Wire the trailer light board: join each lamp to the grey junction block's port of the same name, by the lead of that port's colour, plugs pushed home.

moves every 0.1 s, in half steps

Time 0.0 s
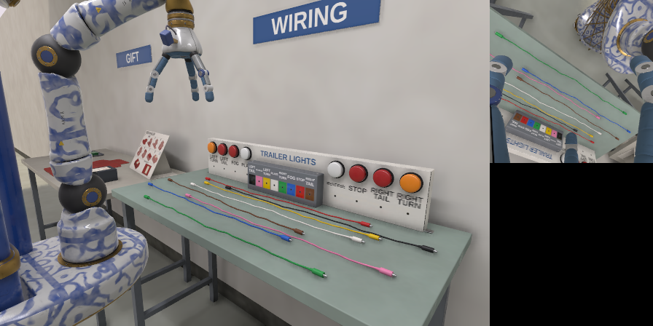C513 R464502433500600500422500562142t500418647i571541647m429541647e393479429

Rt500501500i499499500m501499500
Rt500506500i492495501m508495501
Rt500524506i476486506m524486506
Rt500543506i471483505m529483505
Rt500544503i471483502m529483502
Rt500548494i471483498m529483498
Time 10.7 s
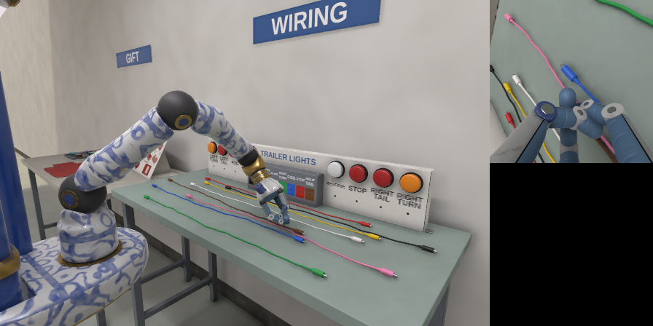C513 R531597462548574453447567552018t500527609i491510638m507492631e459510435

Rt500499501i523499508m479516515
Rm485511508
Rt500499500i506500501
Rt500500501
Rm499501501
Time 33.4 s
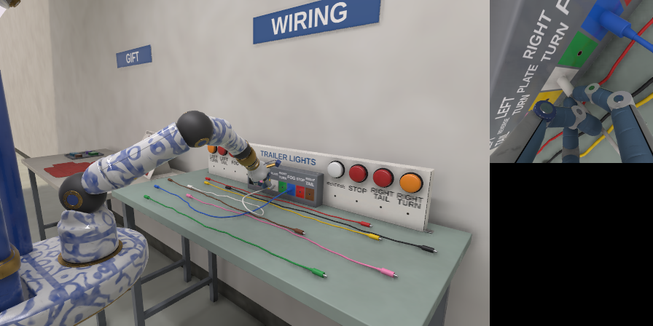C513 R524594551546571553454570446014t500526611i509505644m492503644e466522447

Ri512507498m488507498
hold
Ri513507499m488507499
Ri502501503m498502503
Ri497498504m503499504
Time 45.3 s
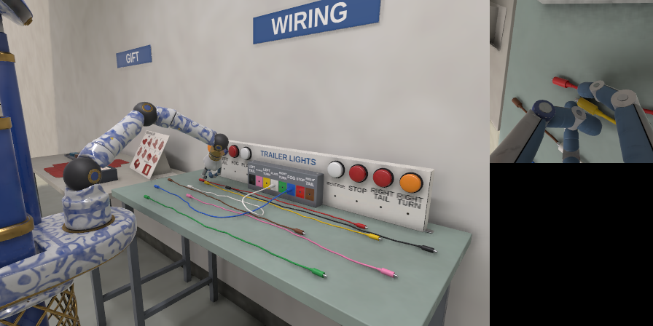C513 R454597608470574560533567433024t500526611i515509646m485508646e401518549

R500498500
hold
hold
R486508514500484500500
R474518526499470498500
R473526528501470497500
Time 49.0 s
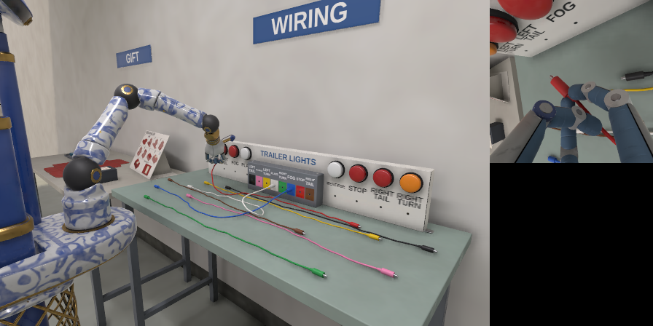C513 R469577589506576564491565424012t500526611i509500642m492500642e389501539

R561508427497538499500e508498494
R561508427498538501500e510500498
R560510430498540501500
R562510431497540499500
R560510430496538500500
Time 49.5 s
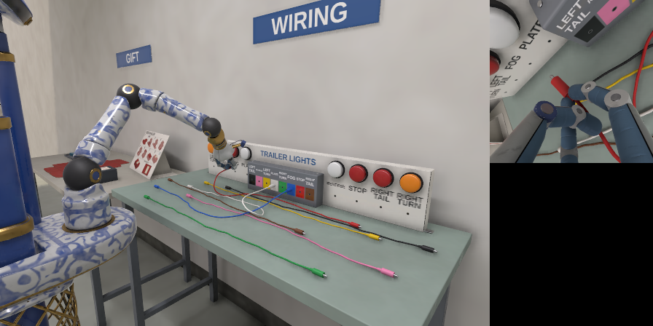C513 R486580570528577557465564431012t500526611i509500642m492500642e392501538

R560508430497538499500e518514506
R561508432497540499500e519518509
R562510431498538501500e526520506
R567510425498526501500e544522497
R569510420499514498500e561524486
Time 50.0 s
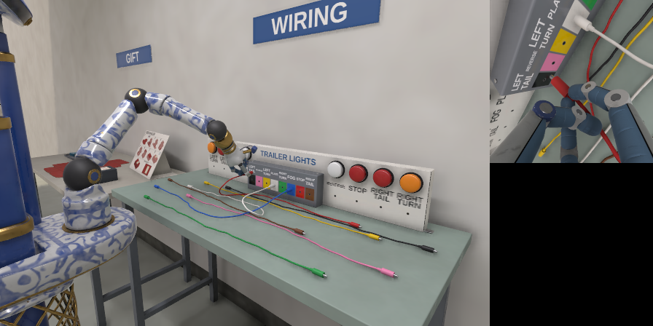C513 R503582551544578544445562445012t500526611i509500642m492500642e400505539

R572510418e573526477
R572508418e578530468
R573510416e579534461
R572510417e577536455
R572512418e576540449
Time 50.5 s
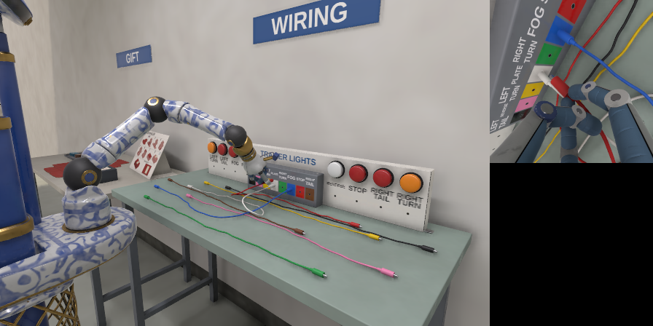C513 R522585529545578543444562446012t500526611i509500642m492500642e420514530

R574516427e573546446
R569528452e564552456
R560538482
R544540508
R531534518
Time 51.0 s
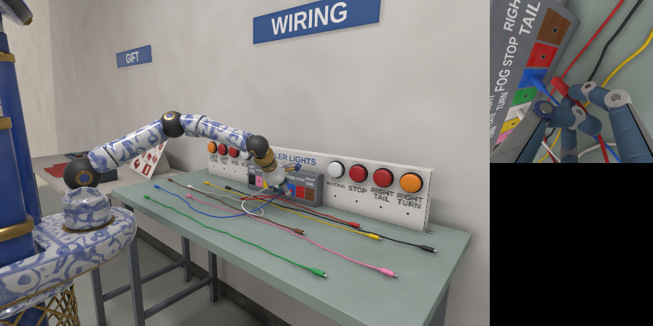C513 R538593519545578543444562446012t500526611i509500642m492500642e435527520

R515518515
hold
R499500503
hold
hold
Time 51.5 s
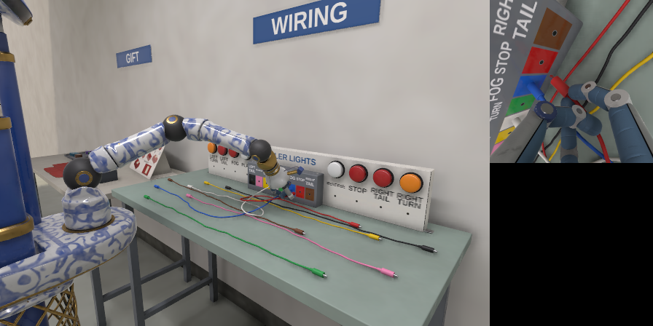C513 R541596521545578543444563446012t500526611i509500642m492500642e437529520

hold
R510498503
R518498508502500499500
R522500511
R520500511
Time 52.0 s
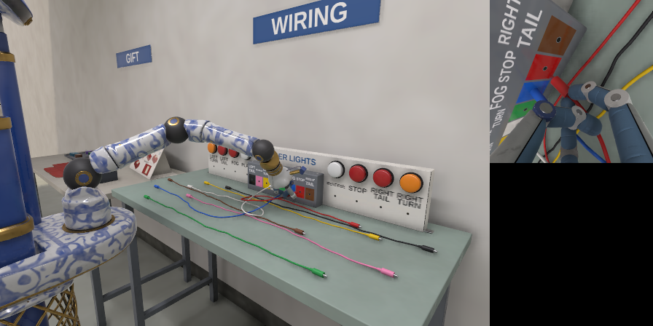C513 R544595523545578544444563446012t500526611i509500642m492500642e438531519

R515500511
R509502511501500497500
R506504510
R506504510
R508500510
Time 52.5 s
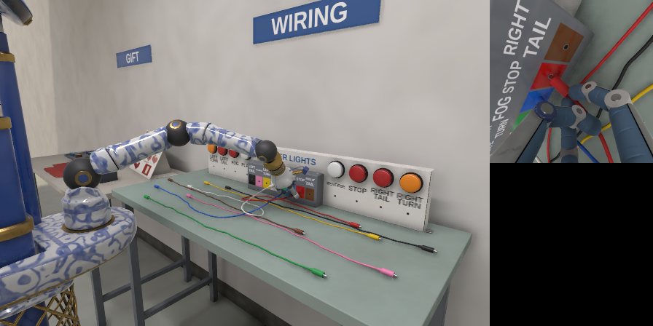C513 R546596525546577544445564446012t500526611i509501642m492501642e440534518

R512494513
R513492516
R517494519
R517496521
R516498524
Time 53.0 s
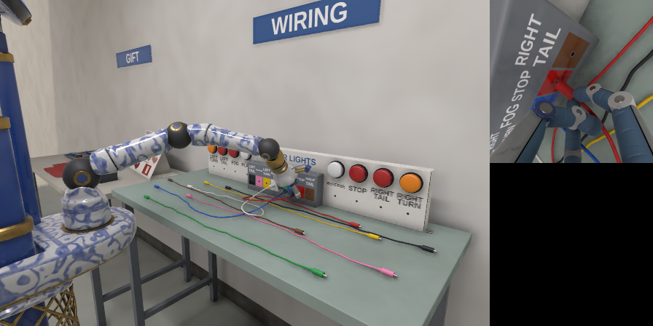C513 R549595526546577544444563446017t500526611i509507643m492509643e441536516

R514498523
hold
R510502520
Rt500500499
hold
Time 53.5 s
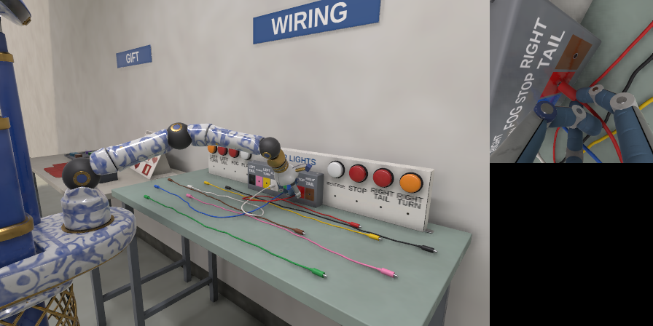C513 R549594527546578543444563446020t500526611i509510644m492512644e441536516

R505502517
R499502513
R498502512502498499500
hold
R509498516
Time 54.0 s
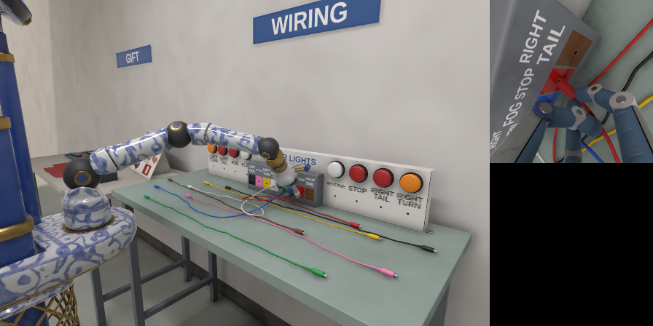C513 R548594527546577544444563446017t500526610i509508643m492508643e440535517

R513498521
R514498524
R514500523
hold
hold
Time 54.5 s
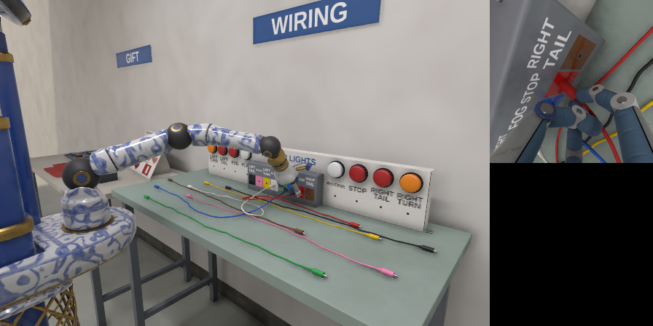C513 R549594528545578543444563446019t500526610i509510644m492511643e441536516

R510502520
hold
R509502518
R506504515
R502506510
R498506505e497502510
R496506502
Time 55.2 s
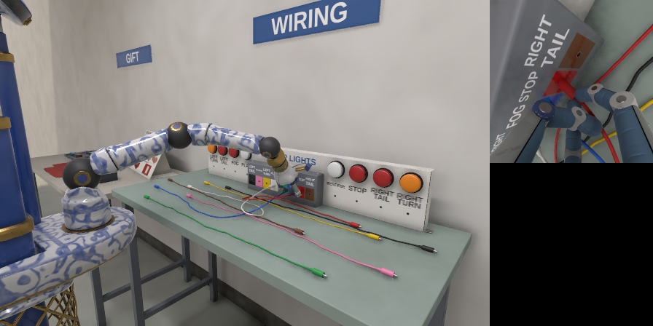C513 R549594528546577544444563446016t500526611i510507643m492508643e441536517

R494506500
R493504499
R495502498m516495490
Ri481497490m516497491
Rt500500501
hold
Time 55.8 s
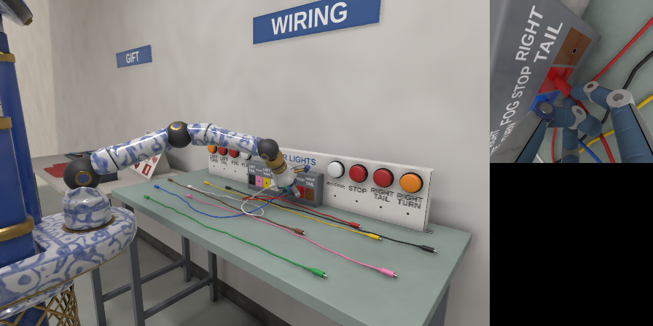C513 R548595527546577544445564446013t500526611i510502643m493502642e440535518

Ri500502498m497503500
Ri512507498m487507499
Rm488507498
Ri512507498m487507499
Ri503503503m496503503
Rt500500499i497500505m501501505
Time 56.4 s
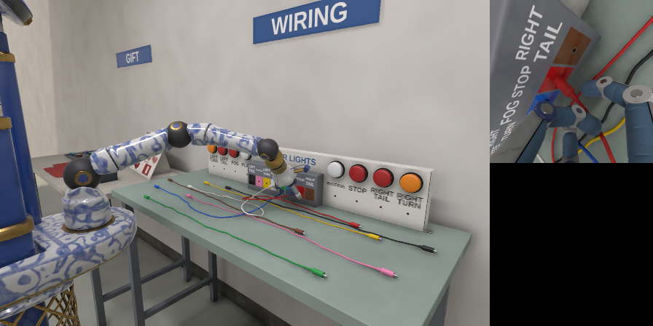C513 R548595527546577544445564446031t500526612i522509641m481509641e440535518

Ri493498504m504499504
Ri494499503m504500503
hold
hold
Rt500500501
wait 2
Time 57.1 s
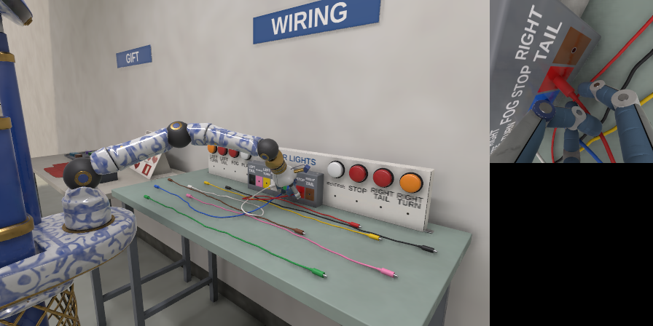C513 R547595527546577544445564446025t500526611i515509646m485509646e440535518

R490480491500498500500
R478460483500494500500
R459446484500486500500
R443446493500478500500
R425460518500474500500
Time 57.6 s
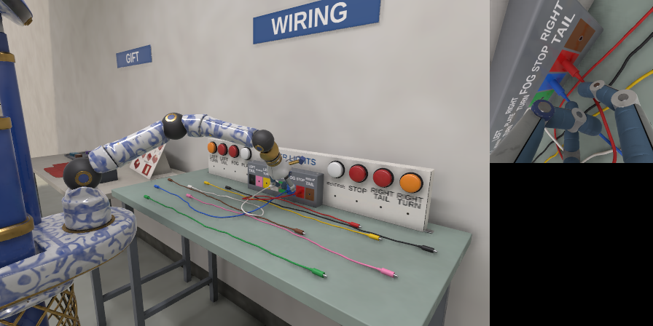C513 R540585524542577548450564441024t500526611i515509646m485509646e436525518

R415480539501470502500e458456530
R409496557501468502500e456462535
R412502560501470502500e455466533
R412502560501470502500e456466529
R411502562501468502500e457470526
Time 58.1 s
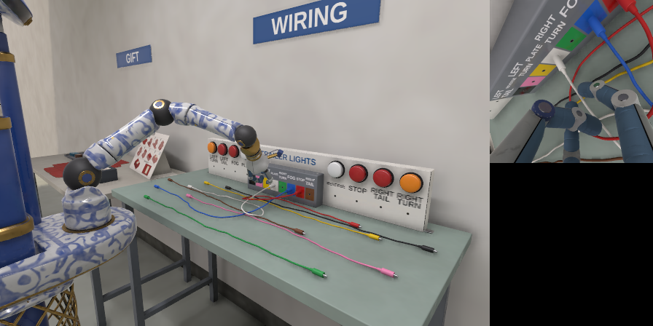C513 R516583537528576558467565431024t500526611i515509646m485509646e424514526

R411504562501468502500e456472525
R411506562501468502500e457474522
R411504562501468502500e456476518
R411502562501470502500e456476518
R411502562501470502500e455478516
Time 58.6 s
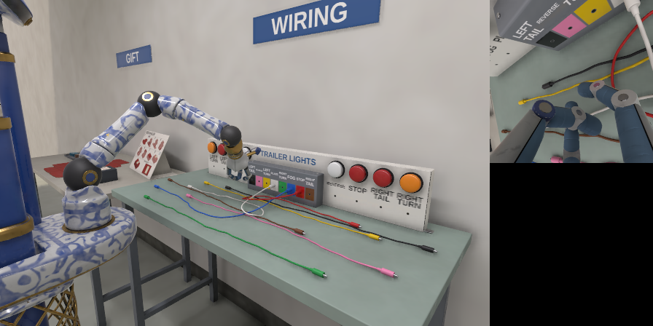C513 R493584554511576564486565425024t500526611i515509646m485509646e412507531

R413504562501468502500e459480515
R415504561500468500500e460482512
R413502562500470500500e458482513
R412504560501470502500e460486512
R413504562501470502500e461488512
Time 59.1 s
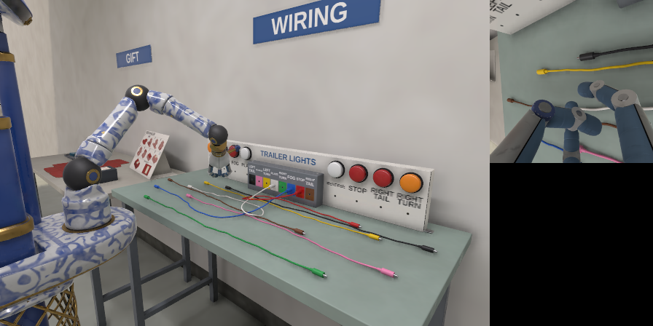C513 R469585570494576565507566425024t500526612i515509646m485509646e400502535

R413504562501470502500e461490512
R413502562501470502500
R415502561501470502500
R414502559500470500500
R414502559502470499500e464498513
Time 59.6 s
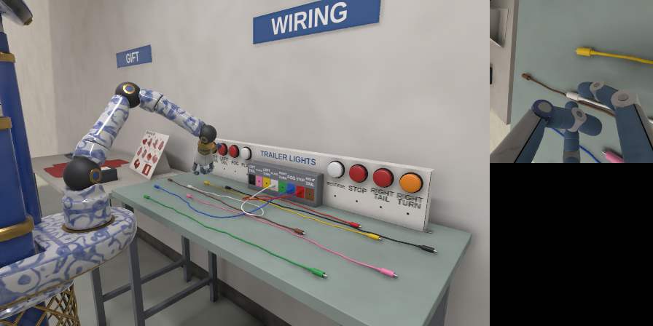C513 R446586586476575561527566430024t500526611i515509646m485509646e390499537

R412502560503470501500
R413504562501470502500
R413502562500470500500
R415506561500472500500e472508520
R418512559503472501500e474514526
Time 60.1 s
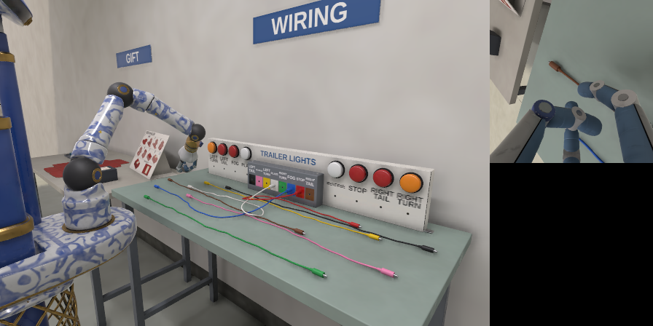C513 R422587602461575553545566440024t500526611i515509646m485509646e382500541

R432526550503474501500
R449538538501478502500
R468542526500486500500
R483538516502494499500
R492522508
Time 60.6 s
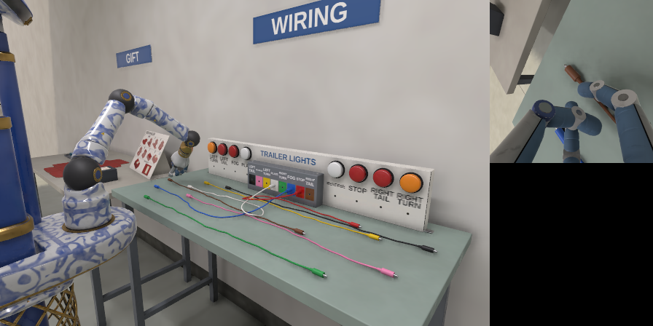C513 R410596611452575546554567448024t500526612i515509646m485509646e380506548

hold
R500500500500500500500
hold
R498502501
R489512511500506500500
R481522521498510501500
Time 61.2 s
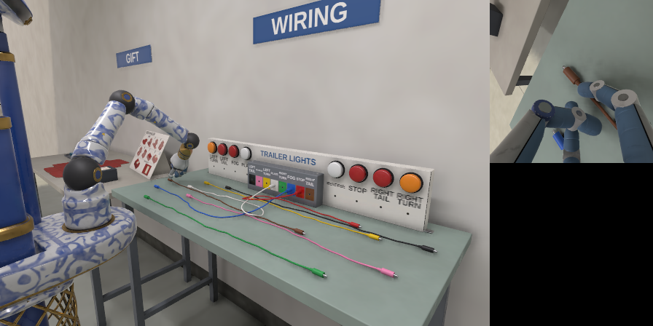C513 R409598612453574547553567448024t500526612i515509646m485509646e379507548

R480528519498510501500
R486530514500508500500
R492526508
R495518504e496512510
R500510500
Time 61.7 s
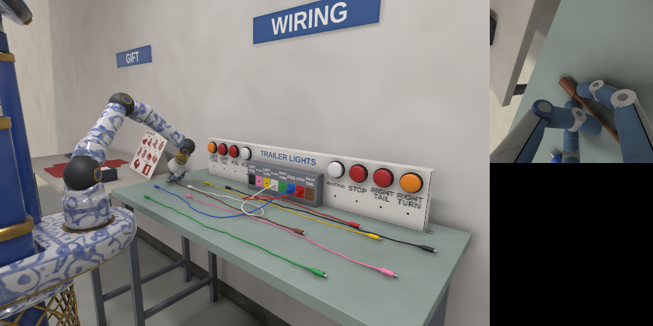C513 R405605616455574549550567445023t500526611i515507646m485507646e377509551

Ri500502502m500502502
Ri501505503m499505504
Ri502508503m498508504
Ri490500500m509500500
Ri475490484m524490484
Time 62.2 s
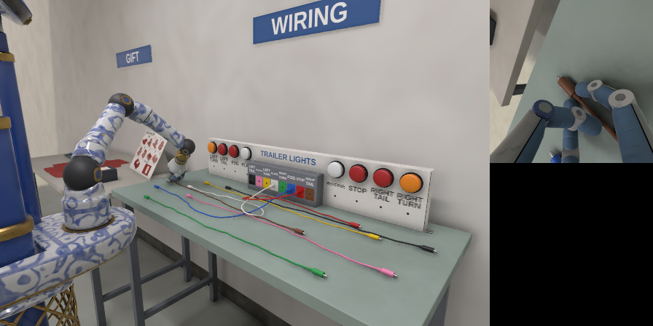C513 R406605615455574549550567445020t500526611i513506647m487506647e377509551

hold
Ri482494487m519494487
Ri483499490m518498490
Ri483500490
hold
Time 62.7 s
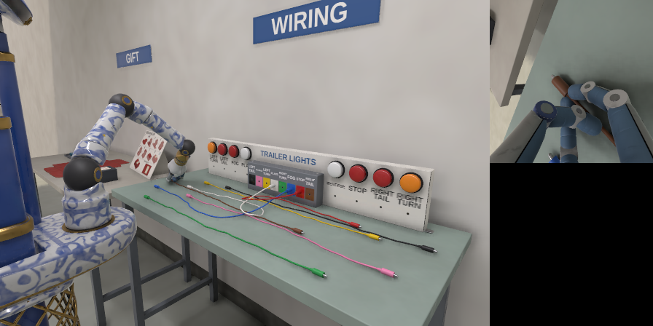C513 R405606616455575549550567445012t500526612i509500643m492500643e377510551

hold
R500500500
hold
hold
hold
R500476500500504500500
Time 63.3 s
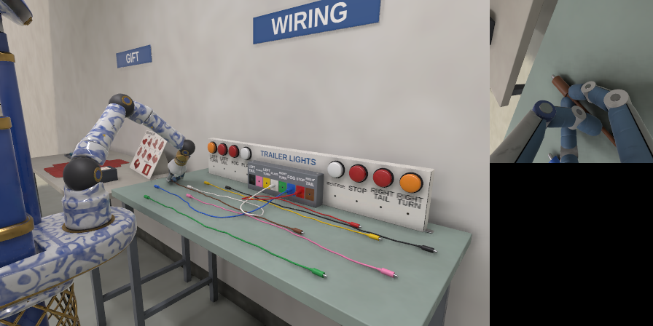C513 R405605616455575549550567444012t500526611i509500643m492500643e377510551

R500450500500508500500
R498426496500516500500
R498412496500526500500
R502400495500532500500e461440436
R512400487498534501500e464446433
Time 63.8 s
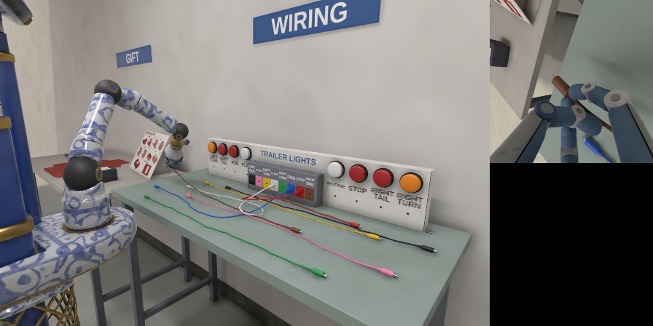C513 R406583615467575558537567435012t500526611i509500643m492500643e371497540

R536426468498534501500e481456439
R563456448500534500500e500466448
R578484438500534500500e510476461
R580500432498534501500e513484473
R582508432498536501500e513490479
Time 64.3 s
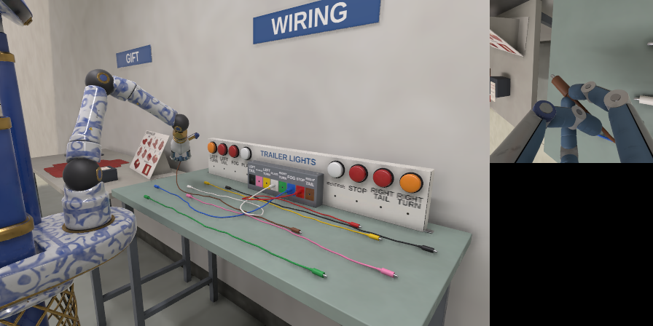C513 R424576601486575565515566427012t500526611i509500643m492500643e370489527

R583508433500536500500e515492483
R583508433499536498500e516494487
R582508432497534499500e516496491
R582508432498534501500e518500497
R581508434500534500500e518504501
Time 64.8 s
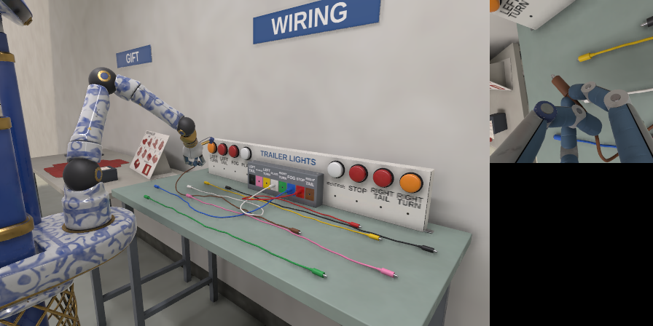C513 R447578583507575566491566426012t500526611i509500643m492500643e375487524

R581508434499536498500e519506505
R583508433497536499500
R583508433498536501500
R584508435500536500500
R581508434499534498500e529516518
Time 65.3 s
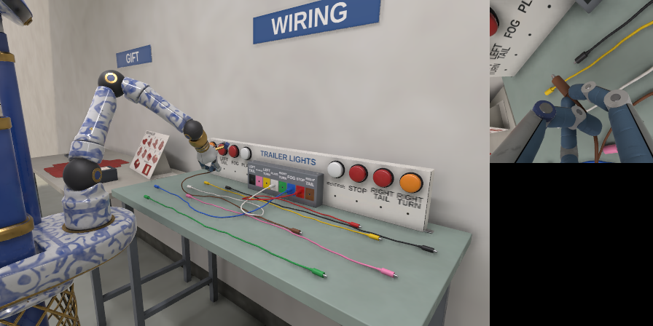C513 R469580565527575560467566432012t500526611i509500643m492500643e382490526

R581506434497534499500e530520520
R581506434497536499500e534520519
R583508433500536500500e540522518
R583508433500530500500e548526517
R584508435499524498500e555530512
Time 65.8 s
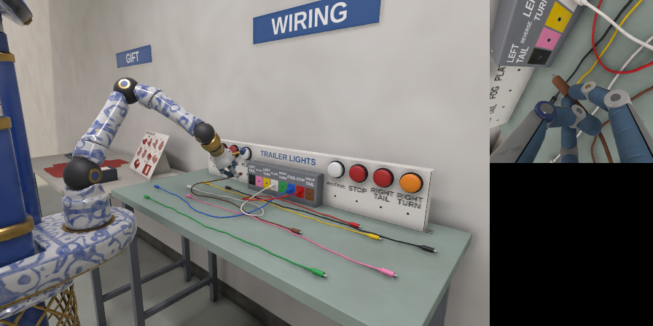C513 R491582547543576549449565444012t500526611i509500643m492500643e392496531

R583506433499514498500e566534503
R583506433
R584508431
R584506431
R584506431e579546472
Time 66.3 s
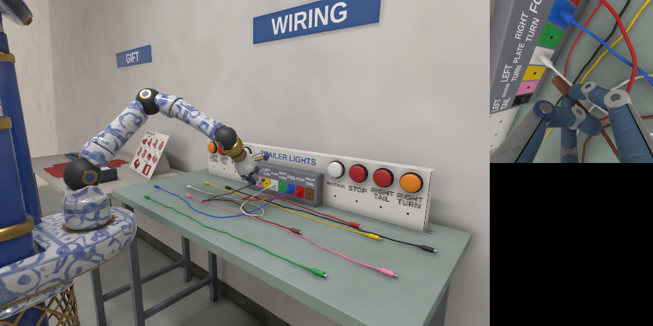C513 R514584529545576547447565446012t500526611i509500643m492500643e413505528

R583506433e578550468
R583508433e577552460
R585508433
R586510435
R583514444
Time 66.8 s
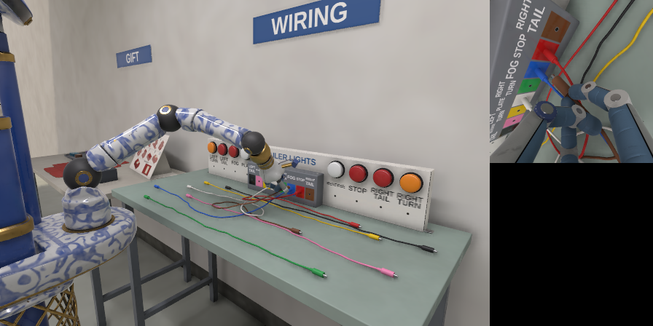C513 R536587512545576547447565446012t500526611i509500643m492500643e433520516

R574526470
R562536494
R545536514
R530530520
R513516516
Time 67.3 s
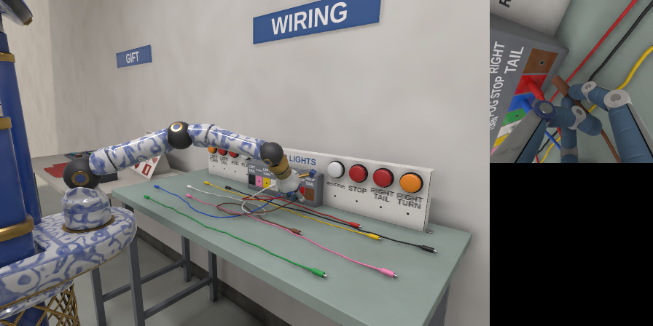C513 R549595512545576547447565446012t500526611i509500643m492500643e444534507

R505506507
hold
hold
hold
hold
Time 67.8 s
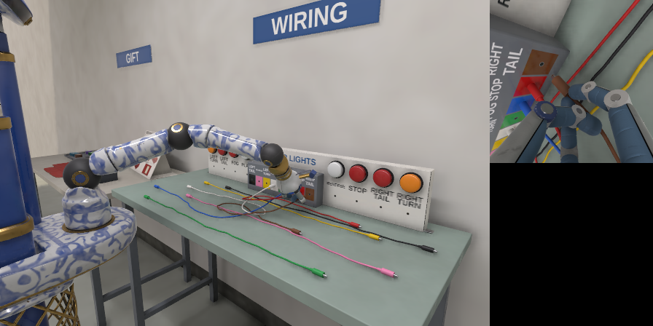C513 R549596512545575547447566446012t500526611i509500643m492500643e444535507

hold
R507498506
R513496512497500499500
R517498515
R517498515
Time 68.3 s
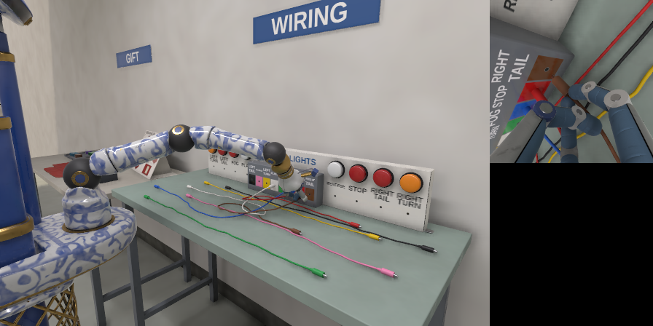C513 R552595515546576546447565445012t500526611i509500643m492500643e445537506

R514500514
R509502511
R505504511
R506502510
R509496511
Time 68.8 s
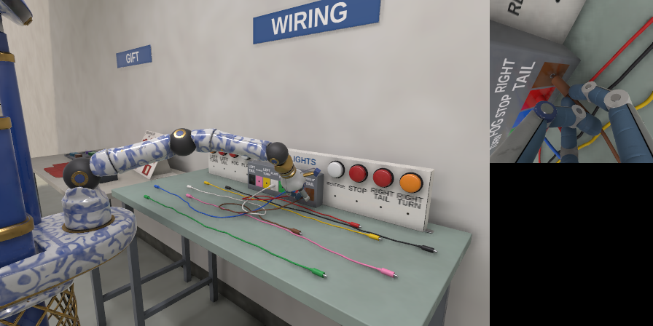C513 R554596518546576546447565446012t500526611i509501643m492500643e446540505

R512494513
R513494516
R516496517
R517494521
R515494522
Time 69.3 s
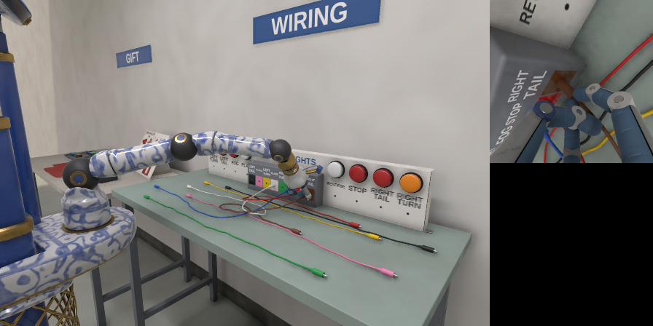C513 R557594520545576546447565445016t500526611i509508644m492507644e448543502

hold
R511502517
R509502516501500497500
hold
Rt500500499
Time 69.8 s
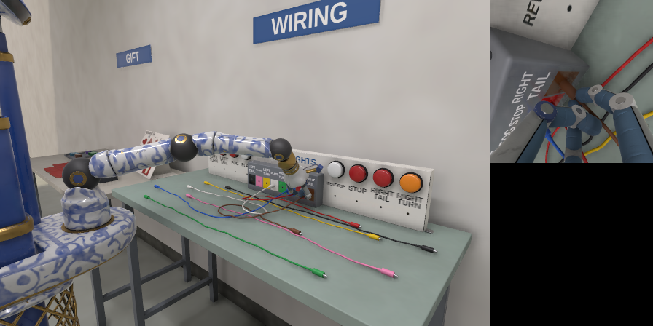C513 R557593520546576546447565445019t500526611i508510644m491510645e448544501

hold
hold
R504504509
R499506503
R495508498
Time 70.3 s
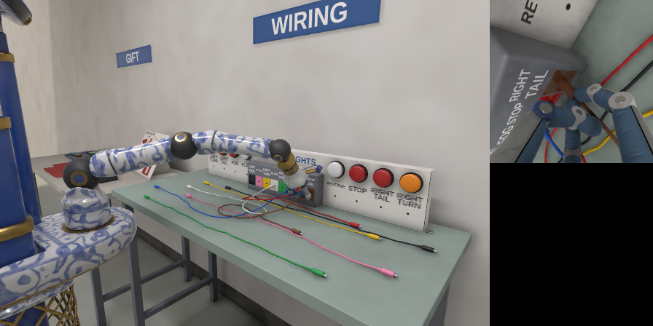C513 R556594520546576546447565446015t500526611i509507644m492506644e447543503

R494506496e493494516
R495504498
Rm517495490
Ri481497490m516497491
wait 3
Rt500500501i512507499m486508501
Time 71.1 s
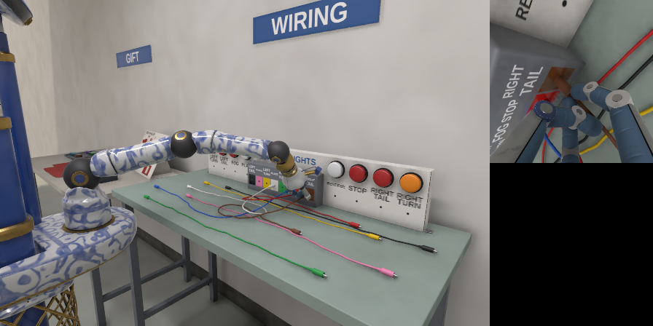C513 R556595519546576546447565446013t500526611i509502644m492502643e447542505

Ri512507498m488507498
Rm488507498
Ri508505501m492505501
Ri499501504m500501504
Ri496500504m503500504
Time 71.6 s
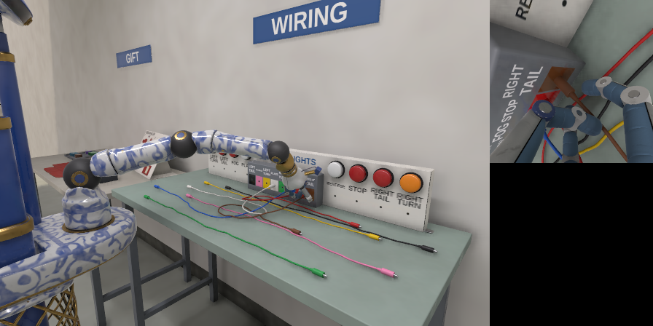C513 R555595519546576546447565446031t500526611i521510644m480510645e447542505

Ri494499503m505499503
hold
Ri497499501
hold
hold
hold
